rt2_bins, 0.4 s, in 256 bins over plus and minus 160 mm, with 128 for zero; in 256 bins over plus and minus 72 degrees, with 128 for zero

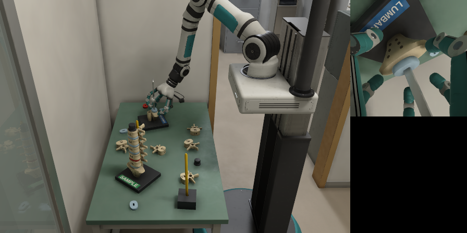R 515 -261 835, 56 20 -80, 77 23 60, 84, tips 0 -66 147, 47 -15 147, 25 34 147, -24 34 147, -48 -14 147. Base. Camera 396 1250 1679, 1 -86 -51, -100 -1 0

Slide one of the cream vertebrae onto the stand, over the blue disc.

0 121 125 139 128 128 128 95 128 131 128 128 128 128 130 130 128 126 131 128 127 127 127 128 128 128
